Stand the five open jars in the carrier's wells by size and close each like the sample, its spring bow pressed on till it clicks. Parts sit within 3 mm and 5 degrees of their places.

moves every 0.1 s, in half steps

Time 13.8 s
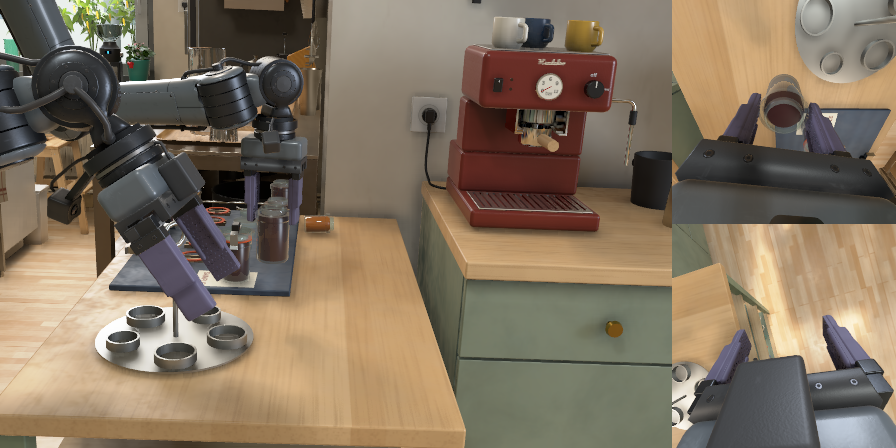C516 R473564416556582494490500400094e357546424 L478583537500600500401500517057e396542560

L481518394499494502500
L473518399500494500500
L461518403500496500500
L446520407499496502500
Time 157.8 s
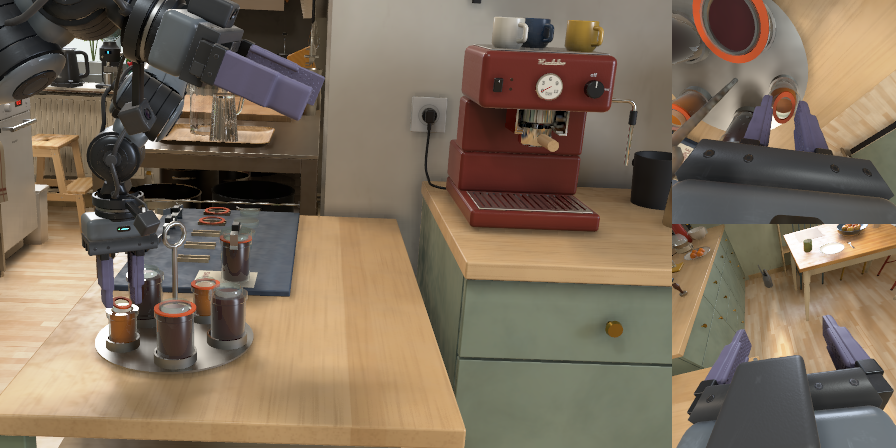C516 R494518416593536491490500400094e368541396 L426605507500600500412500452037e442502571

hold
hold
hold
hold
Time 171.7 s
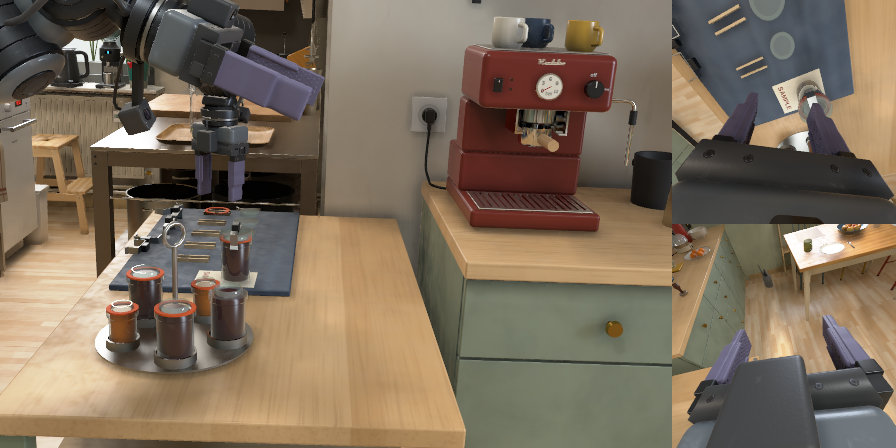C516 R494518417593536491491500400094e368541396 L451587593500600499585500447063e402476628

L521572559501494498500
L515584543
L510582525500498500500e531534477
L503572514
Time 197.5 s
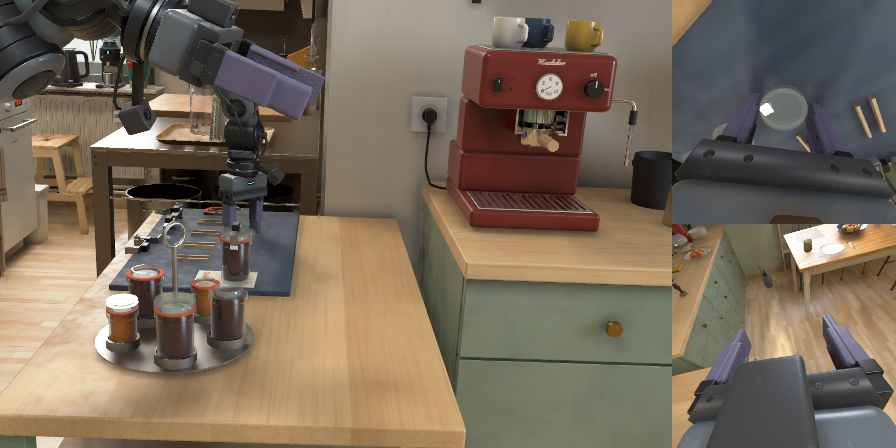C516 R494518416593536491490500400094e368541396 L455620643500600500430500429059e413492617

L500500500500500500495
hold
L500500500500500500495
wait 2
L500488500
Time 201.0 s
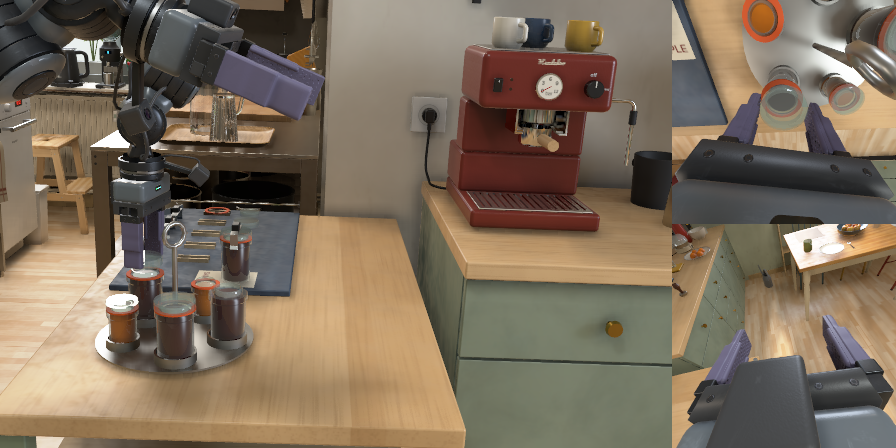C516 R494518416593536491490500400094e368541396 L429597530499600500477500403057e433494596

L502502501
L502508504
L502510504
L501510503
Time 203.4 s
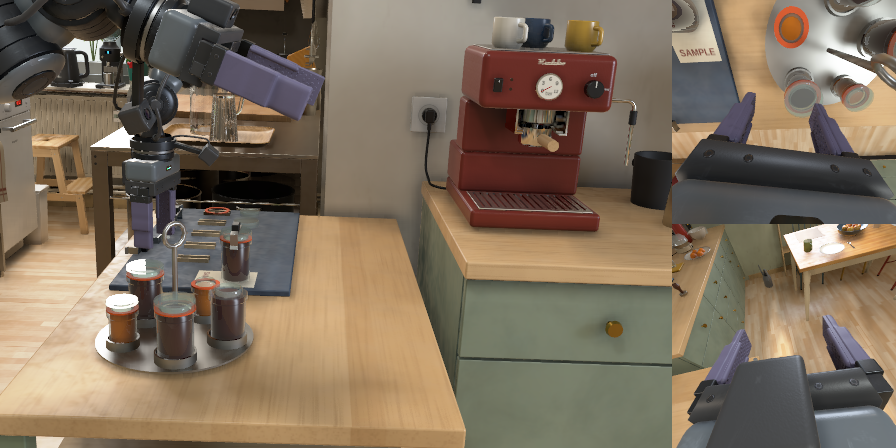C516 R494518416593536491491500400094e367541396 L432590540500600500479500402069e429486606

L520470597500496500500
L518480600500496500500
L516486604500496500500
L515490605500496500500e429464550
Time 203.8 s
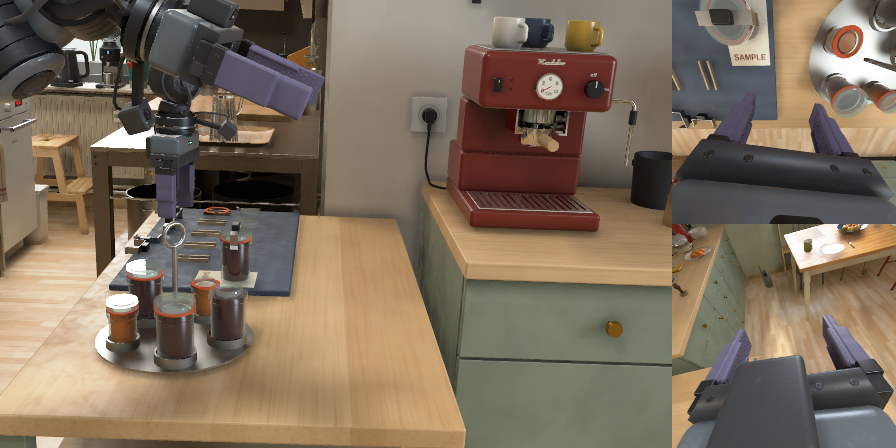C516 R494518416593536491491500400094e367541396 L437585563500600500482500402069e413478622

L512494606500496500500
L509496606500494500500
L505498606
L502500606502496501500
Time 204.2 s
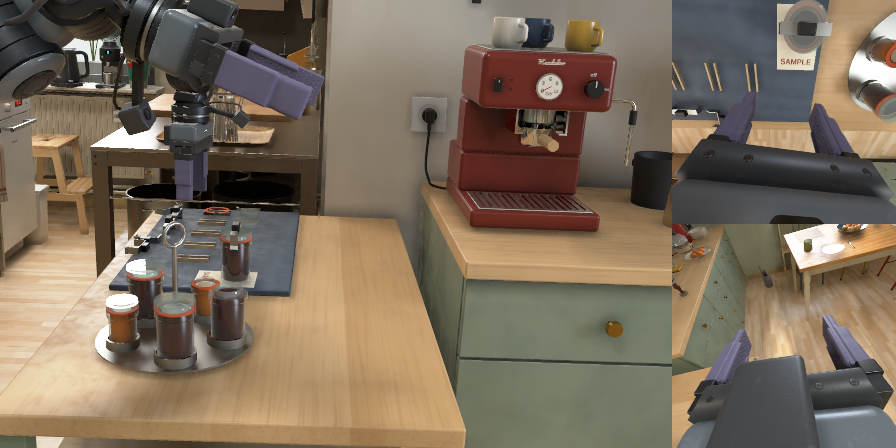C516 R494518417593536491491500400094e368541396 L439584586500600499485499401069e397472630

L499502607502496501500
L498504606500496500500
L493504605500494500500
L489504605
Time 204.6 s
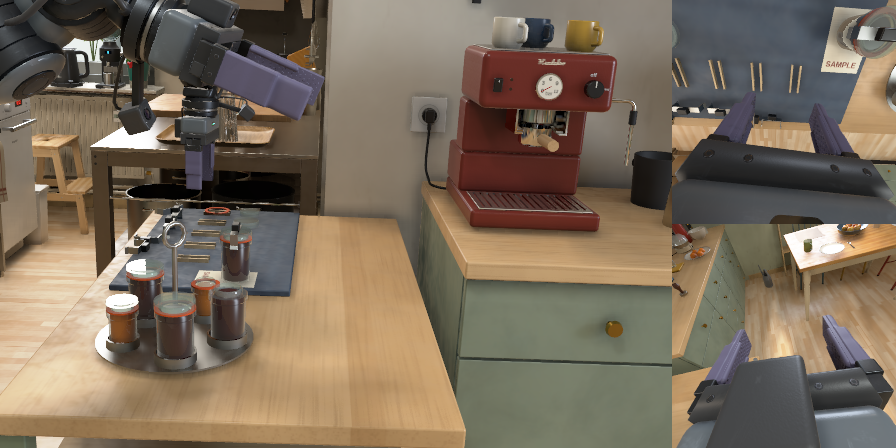C516 R494518416593536491491500400094e368541396 L439584607499600499488499401069e386469634

L486504606501496498500
L483504606501494498500
L480504604500494500500
L480504604500496500500
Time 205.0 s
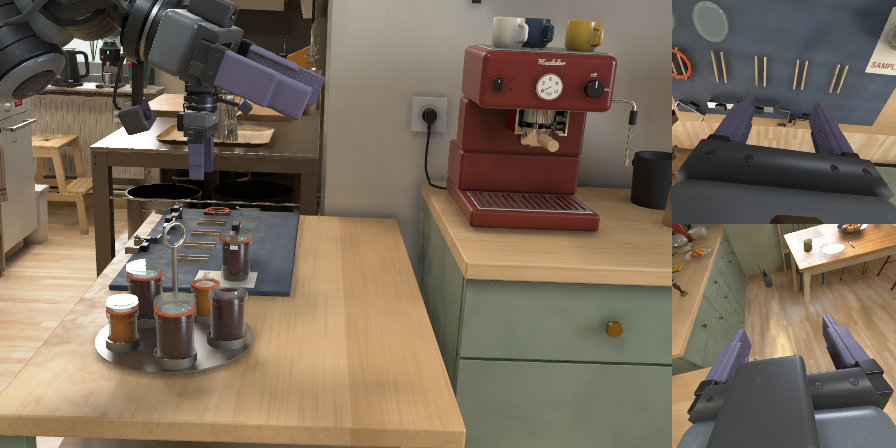C516 R494518416593536491491500400094e368541396 L435585634500600500492499400069e379468635

L477504602500496500500
L472504601500496500500
L469504602501496498500
L467502602503496499500
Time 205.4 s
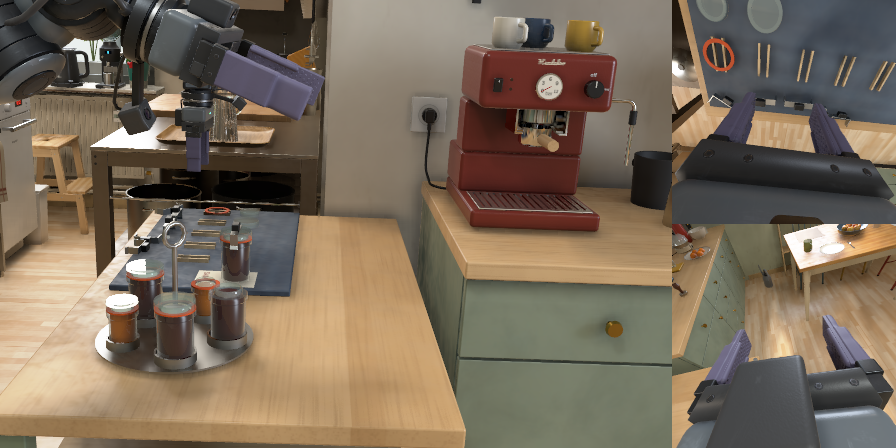C516 R494518416593536491491500400094e368541396 L429586657500600499495499400069e377468635

L463504600502496501500
L464504596500496500500
L462506587500494500500
L467508576e530514494
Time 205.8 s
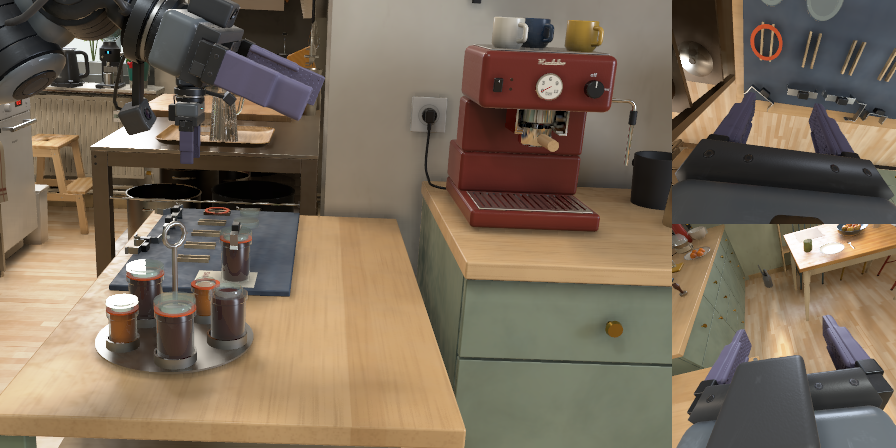C516 R494518416593536491490500400094e368541396 L422587676500600499498499400069e381471634

L476510551
L490510529
L492508512
hold
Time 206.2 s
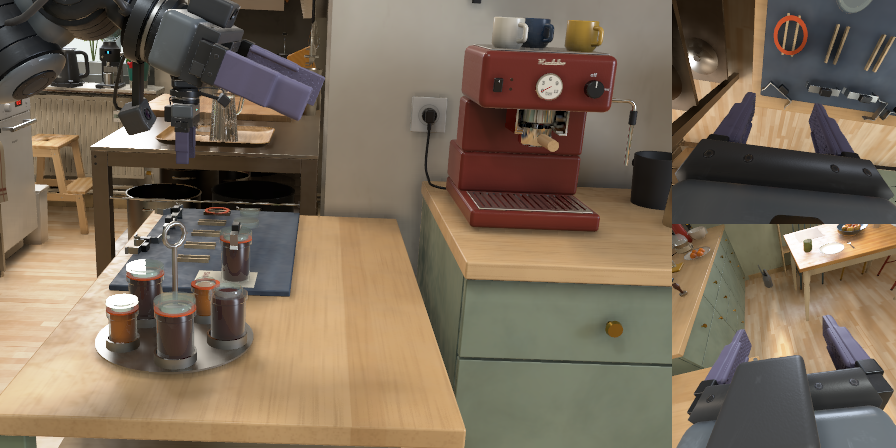C516 R494518416593536491490500400094e368541396 L417589686499600499499499400069e385473633

hold
hold
B504500500
B517500500
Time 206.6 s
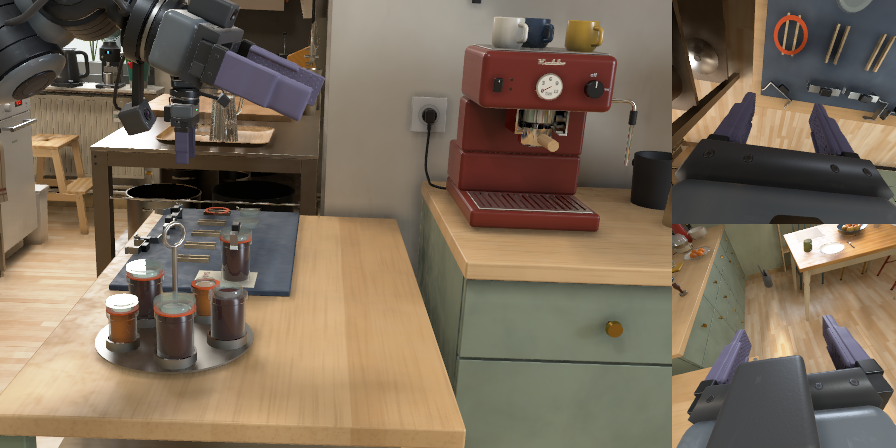C516 R495518416593536491490500400094e368541396 L417589686499600500499500400069e386473633

L504500501 B532500500
B540500499
B538500499
B526500500
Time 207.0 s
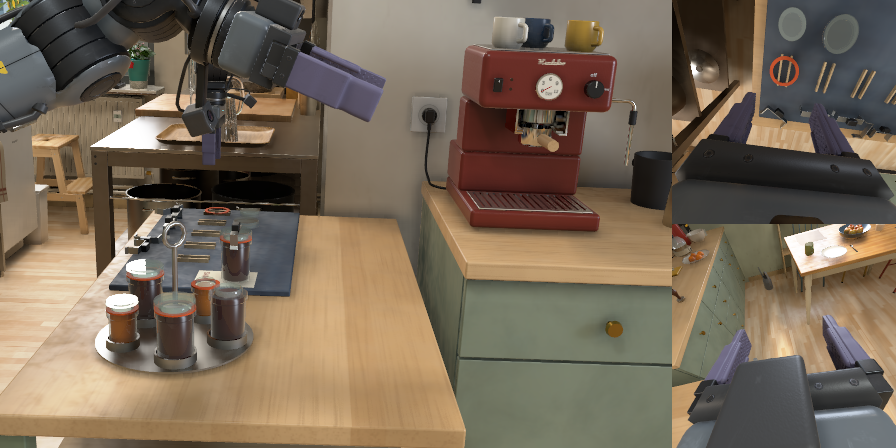C516 R511518416593536491490500400094e383541396 L435589686500600500499500400069e401473633

B510500500
hold
hold
hold
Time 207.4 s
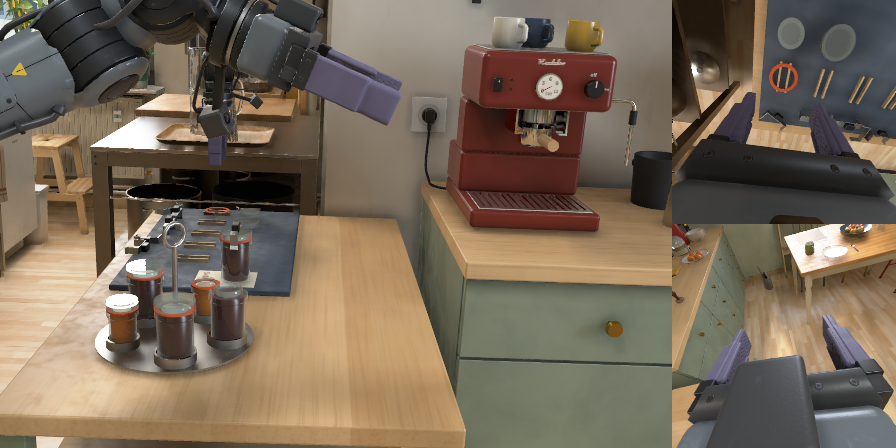C516 R512518416593536491490500400094e386541396 L436589686499600500499500400069e404473633

hold
hold
hold
R500506500 L500506500
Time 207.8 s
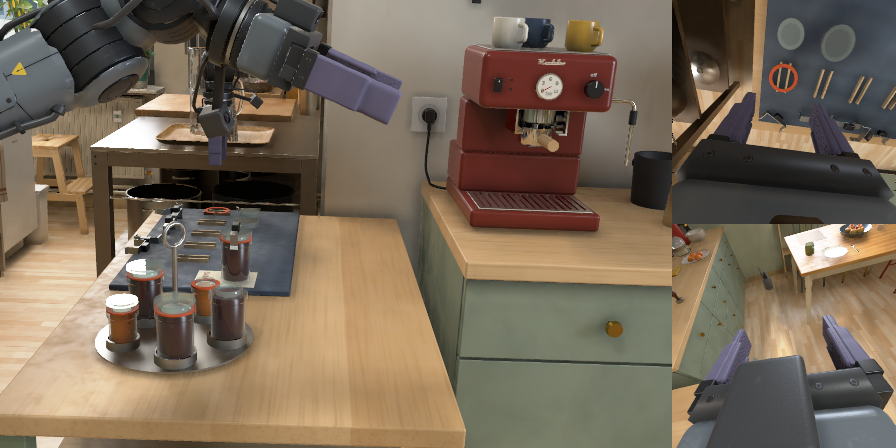C516 R512518416593536491490500400094e386541396 L436589686500600500499500400069e404473633

R500518500e500518500 L500518500e500518500
R500534500e502536501 L500534500e499534502
R500546500e500544500 L500546500e501544498
R500550500e496542499 L500550500e504548498
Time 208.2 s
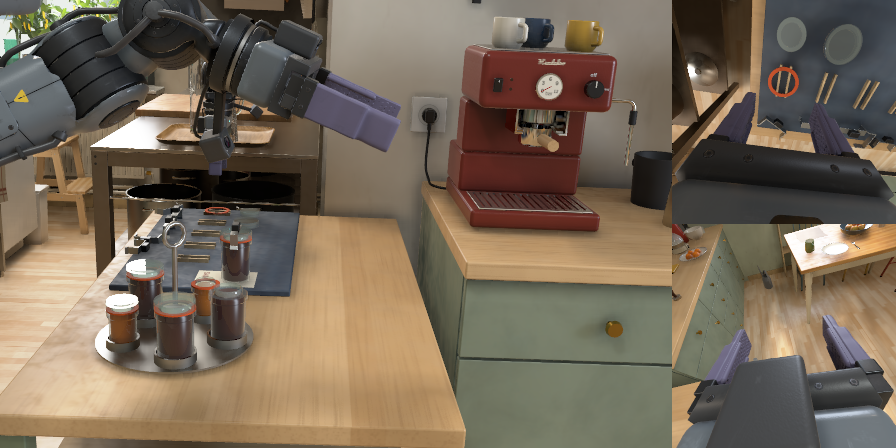C516 R513524416593536491490500400094e385547396 L436595686500600500499500400069e404480633

R500548500e496542499 L498548499e503546499
R500542500e500540500 L499542502e500542500
R500538500e500540500 L502538501e500540500
R500538500e500540500 L500538500e499538502
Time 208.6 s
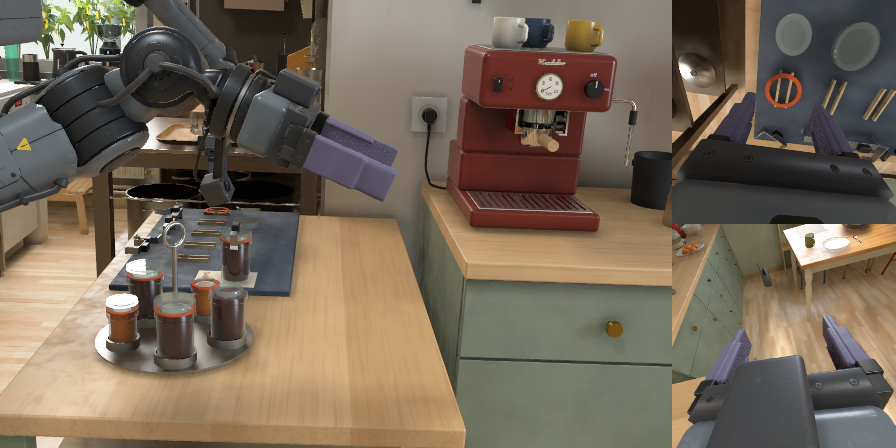C516 R513535416593536491490500400094e385556396 L436606686499600500499500400069e405490633

R500536500e502540501 L500538500e497538501
R500530500e506540499 L499530502e494534501
R500516500e507528500 L500516500e493520503
hold
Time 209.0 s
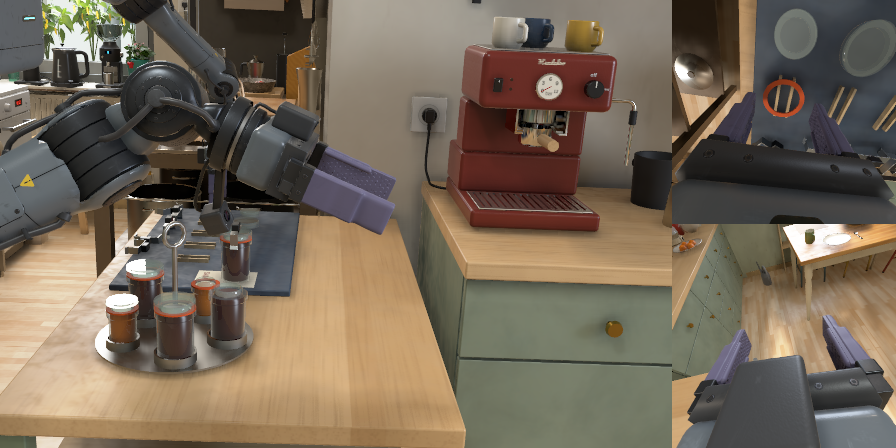C516 R513542416593536491490500400094e386564396 L436613686500600500499500400069e404497633

hold
L500500500
hold
hold
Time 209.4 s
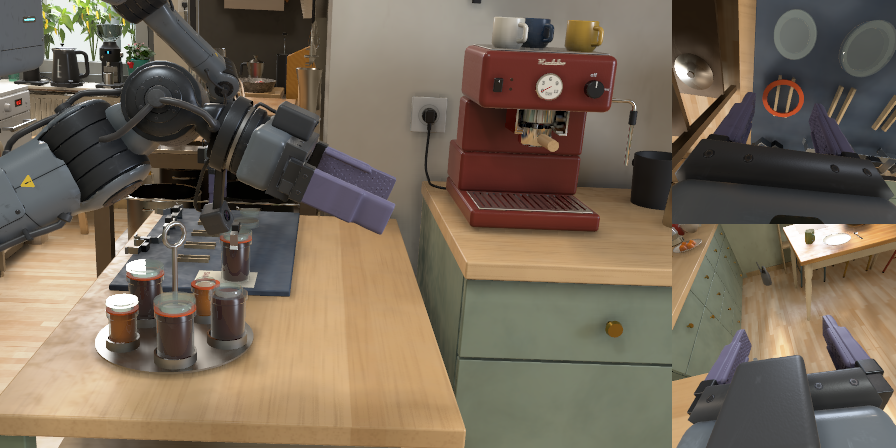C516 R513542416593536491490500400094e386564396 L436612686500600500499500400069e404496633

L500506500
R500500500 L500512500
L498522499500498500500
L497530501
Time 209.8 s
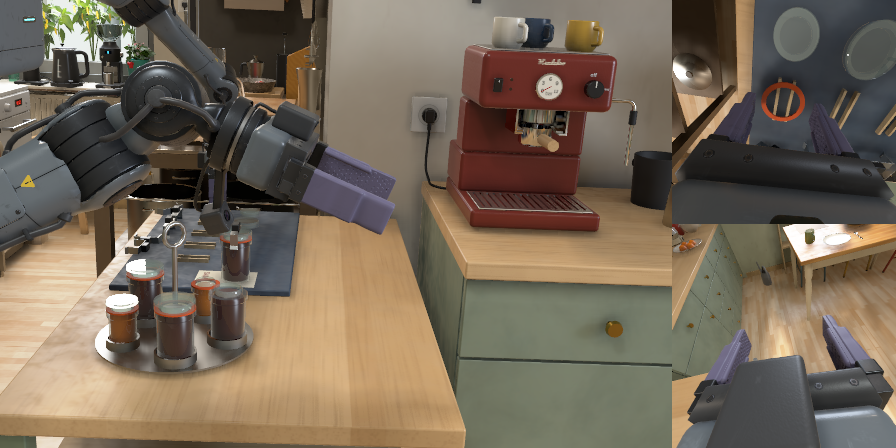C516 R513542416593536491490500400094e386564396 L436616686500600499500499400069e405498633

L497528501
L500520500
L499510502
hold
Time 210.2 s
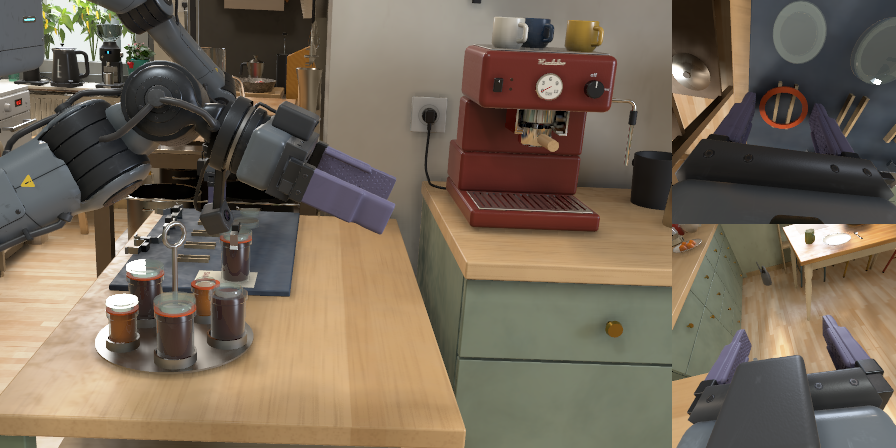C516 R513542416593536491490500400094e386564396 L436620686500600499500499400069e407502632

L500500500
L502500501500500500460
hold
L500500500
hold
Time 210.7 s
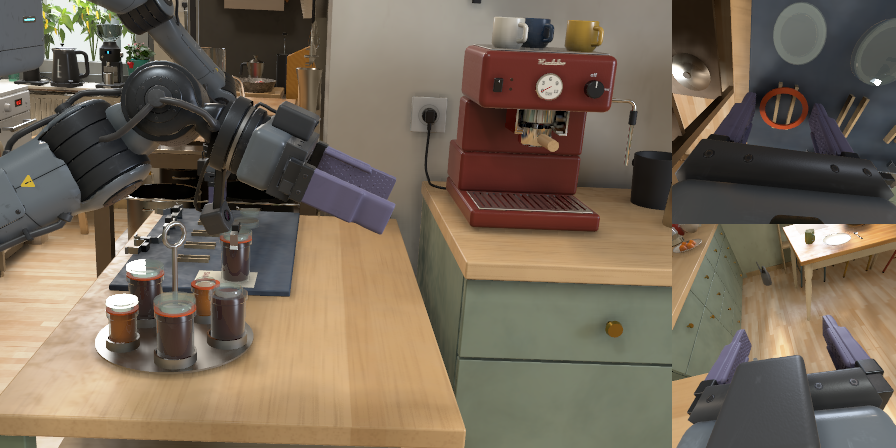C516 R513542416593536491490500400094e386564396 L436620686500600499500499400062e407502632

hold
hold
hold
L500500500500500500497
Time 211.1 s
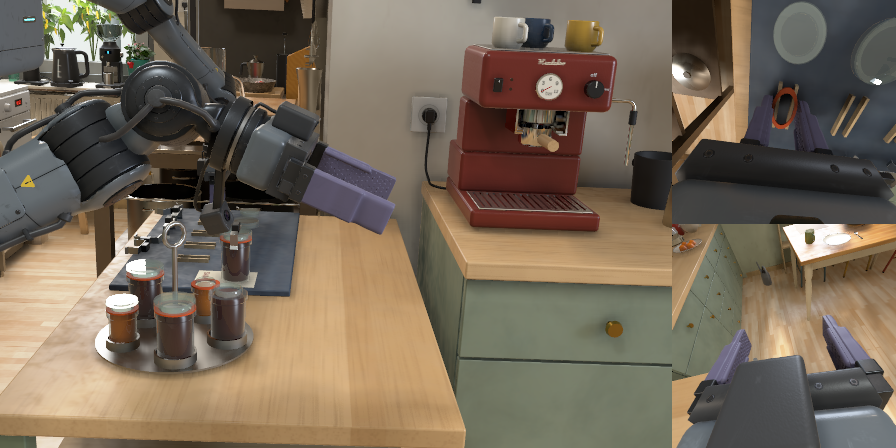C516 R513542416593536491490500400094e386564396 L436620686500600499500499400030e407502632

hold
hold
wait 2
L501488498
L503474495
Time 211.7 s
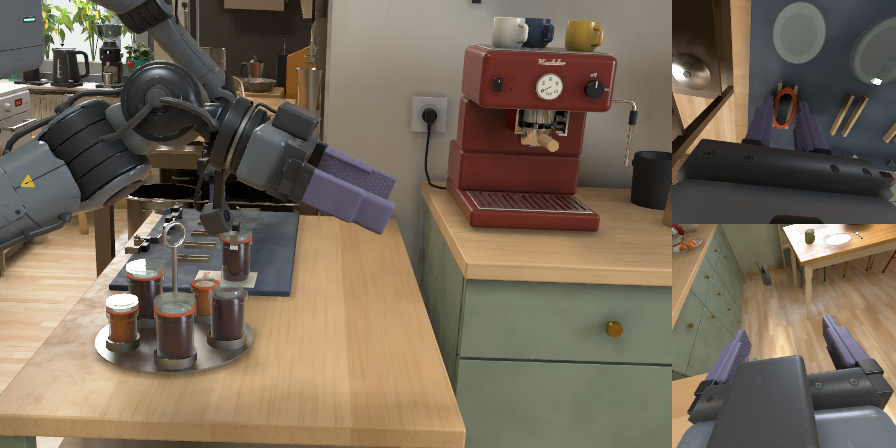C516 R513542416593536491490500400094e386564396 L436619686500600500500500400028e407501632

L518460480
L533452460
L548456438
L556464422500502500500
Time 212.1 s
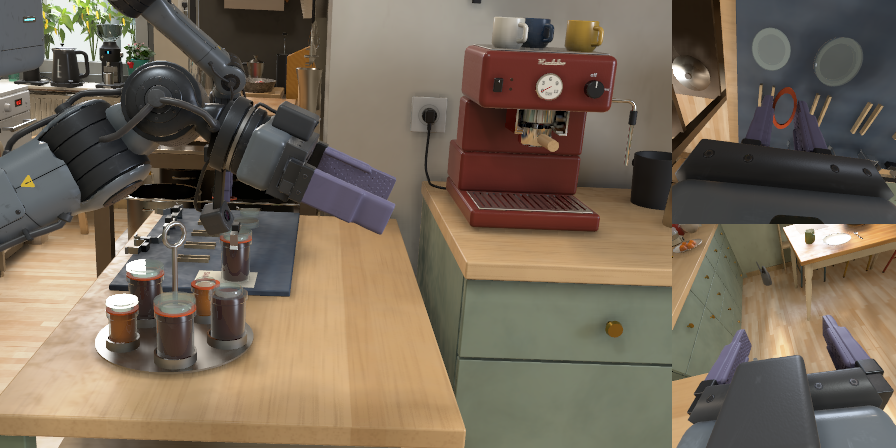C516 R513542416593536491490500400094e386564396 L441610679500600500500500400028e401493634

L560474415
L560482412499502502500
L557486408499504502500
L557490406
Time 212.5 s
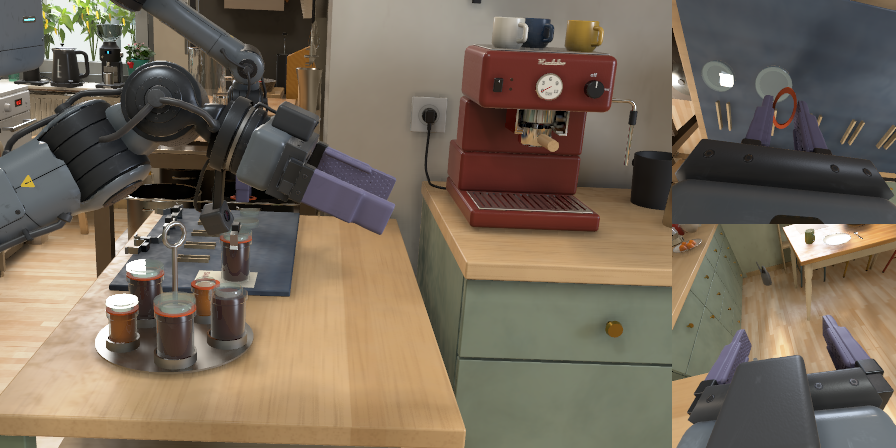C516 R513542416593536491490500400094e386564396 L455604658499600500498500400028e400491635

L552492405
L548494405498502499500
L545494402
L541494400499502502500
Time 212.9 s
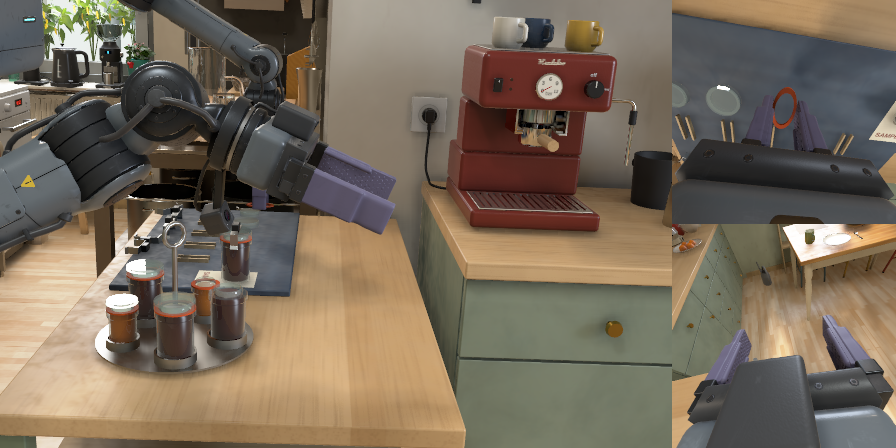C516 R513542416593536491490500400094e386564396 L465603639500600500497500400028e405492634

L541494398e543498490
L538494398500502500500
L533492398500504500500
L529494397
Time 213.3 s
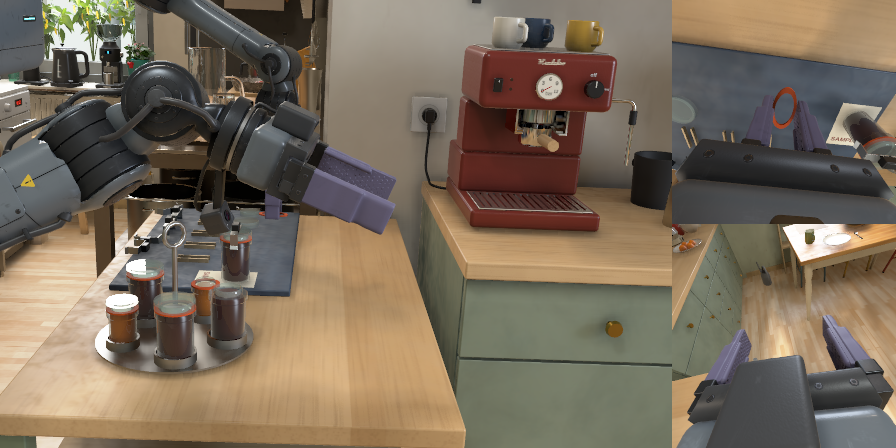C516 R513542416593536491490500400094e386564396 L474601616500600500495500400028e415492631

L527494396500502500500
L524494394498502499500e553504477
L518494395e559504472
L518494395500502500500
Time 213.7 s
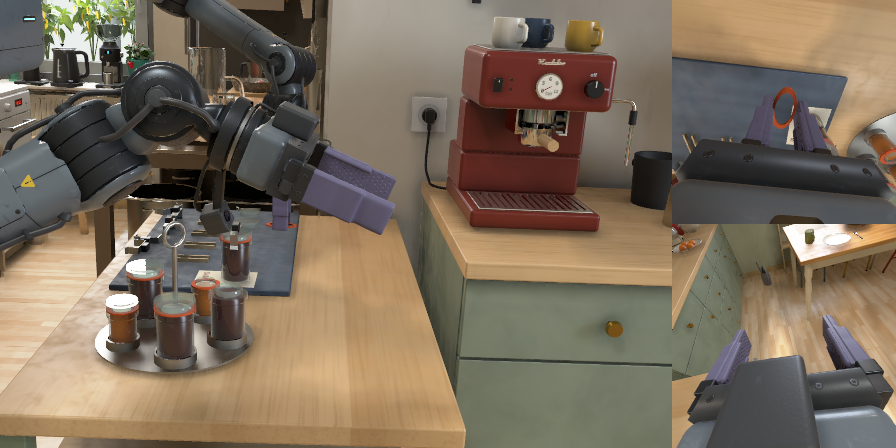C516 R513542416593536491490500400094e386564396 L480600590500600499493499400028e427493626

L514494394500504500500
L509494391
L505494393499502502500
L501494393499502502500
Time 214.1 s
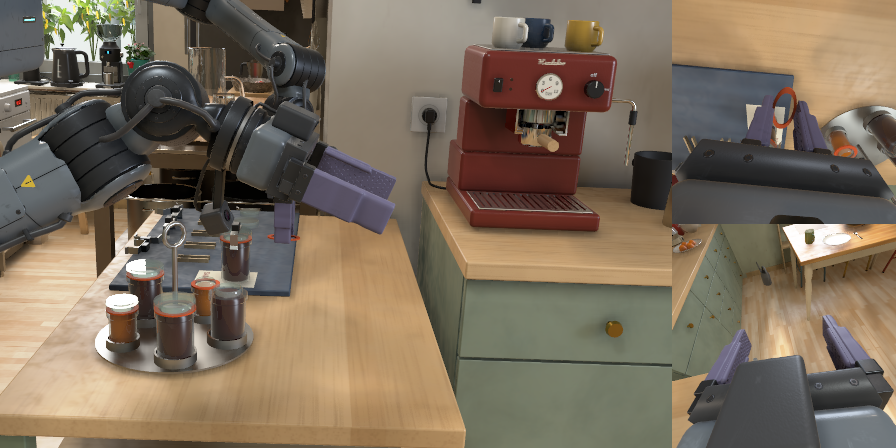C516 R513542416593536491490500400094e386564396 L482598566499600499491499400028e440496617

L496492392500502500500e560508444
L489492392500502500500e561502439
L481494394500504500500e555508438
L472494396
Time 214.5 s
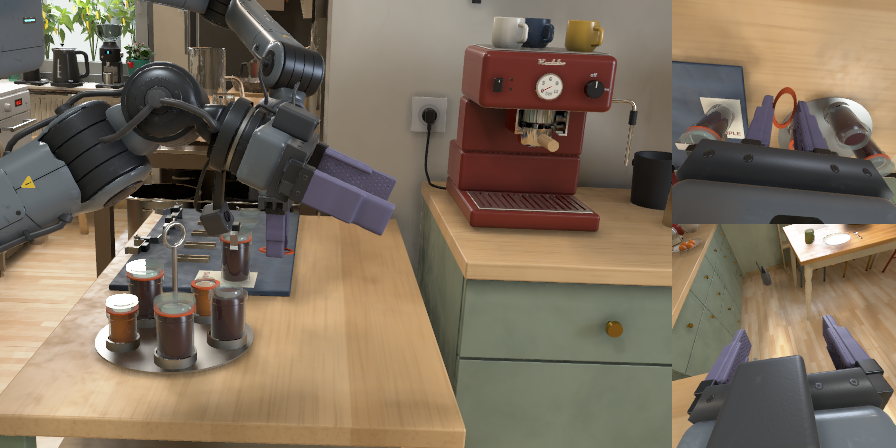C516 R513542416593536491490500400094e386564396 L479597542499600500489500401028e453498604

L464494398500502500500e549502432
L455494404500502500500e549492425
L451496418e539494432
L451500432500502500500e533488438
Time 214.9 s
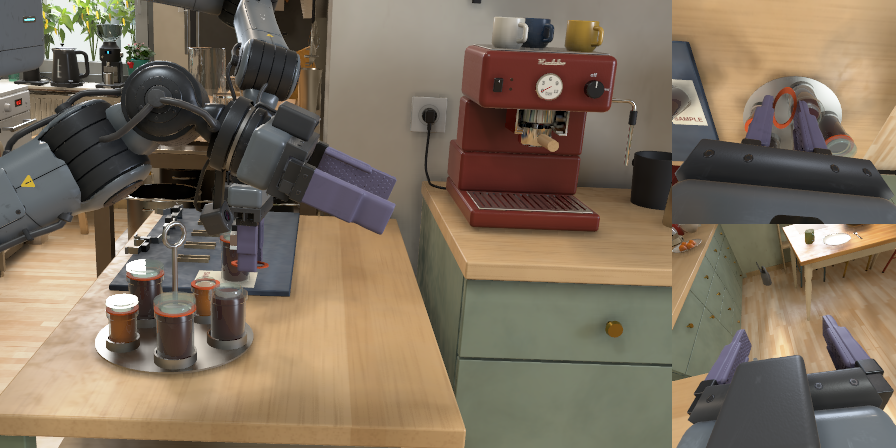C516 R513541416593536491490500400094e386564396 L470596521500600500488500401028e463498588

L463504454e523490453
L479508474
L490506489
hold
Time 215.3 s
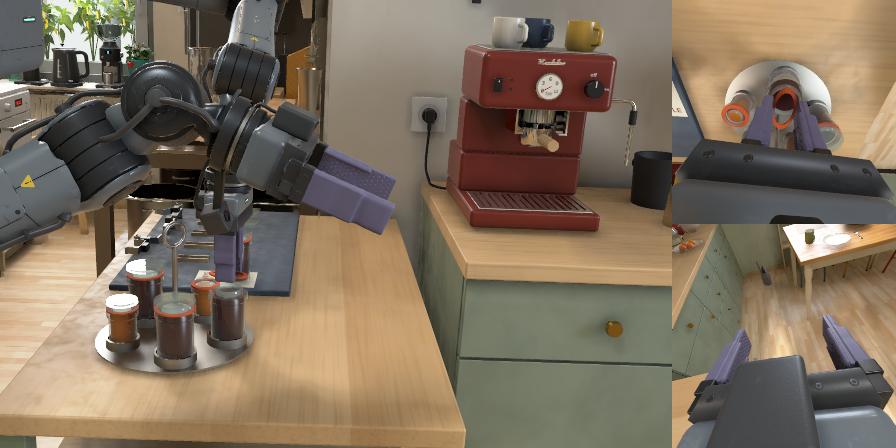C516 R513542416593536491490500400094e386564396 L464597514500600500487500401028e466497581

hold
hold
L500506500
L500510500
L498510499
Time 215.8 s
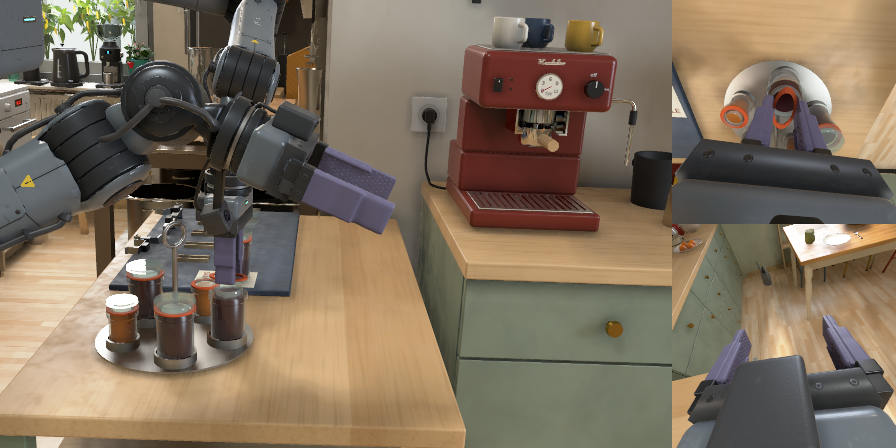C516 R513542416593536491490500400094e386564396 L464598514500600500487500401028e466498581

L501510498
L501510498
L501508498
L500506500
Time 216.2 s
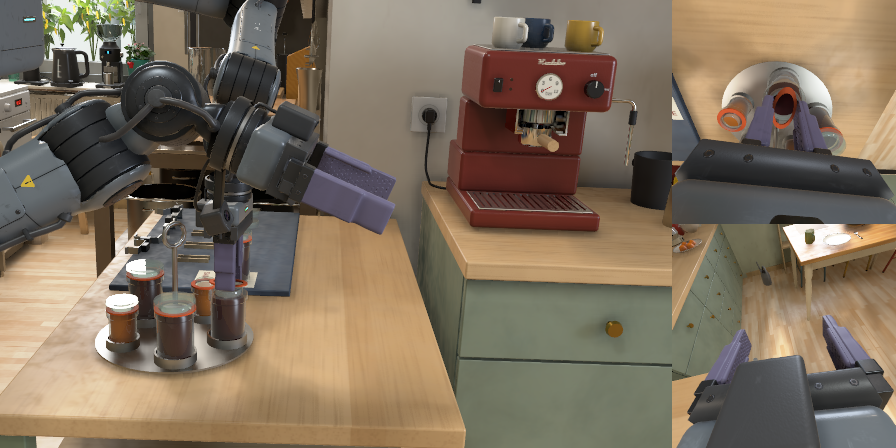C516 R513542416593536491490500400094e386564396 L464600514500600500487500401028e466499580

L500502500
hold
hold
L500500500500500500538
hold
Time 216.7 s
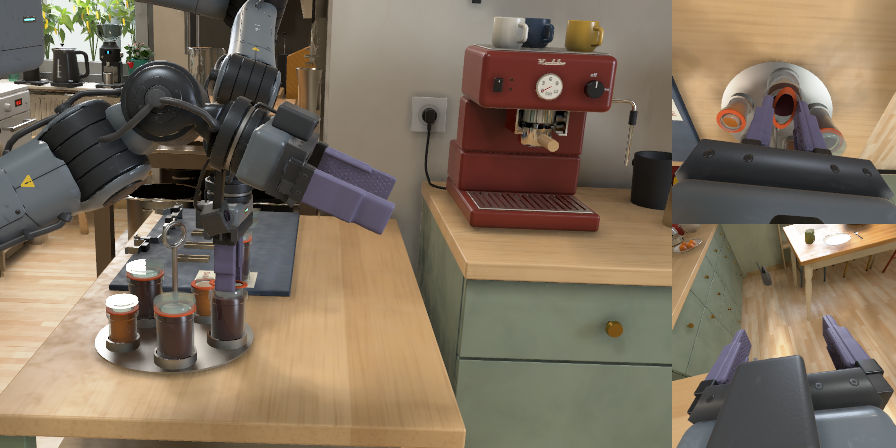C516 R513542416593536491490500400094e386564396 L464600514500600500487500401028e466500580

hold
hold
hold
hold
